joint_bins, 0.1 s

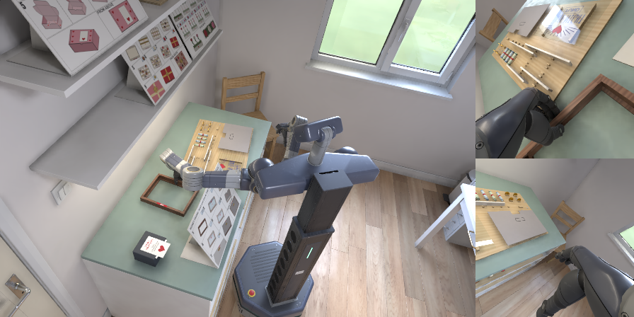R joints -63 65 53 108 -55 -97 -23, 487 -78 213, 0 0 -100, 100 0 0, 96, tips 15 -12 123, 21 106 124, 4 106 125, -13 107 122, -28 104 102. L joints 75 90 -115 56 127 -62 -76, 432 545 24, -20 20 -96, -68 68 28, 20, tips 16 -29 124, 21 -65 125, 4 -63 125, -13 -63 122, -28 -65 110. Torso joints 538. Base. Camera -768 655 1422, 66 -25 -70, -26 -96 9

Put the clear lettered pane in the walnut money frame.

128 128 128 128 128 128 128 255 128 128 128 128 128 128 128 128 128 128 128 128 128 128 128 128 128 128 128 128 128 128 61 128 128 128 128 128 128 128 128 128 128 128 128 128 128 128 128 128 128 128
